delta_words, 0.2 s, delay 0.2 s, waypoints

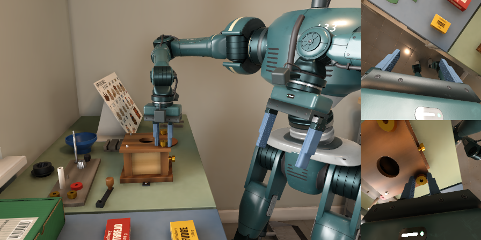R -54 315 837, 0 100 0, 98 0 -18, 31. L 197 212 513, -29 95 -12, -39 0 92, 102. Base. Camera 444, 0 28 96, 100 0 0

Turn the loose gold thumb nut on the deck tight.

R right 0 cw 25 close 17 L down 1 tipaway 0 B500500500
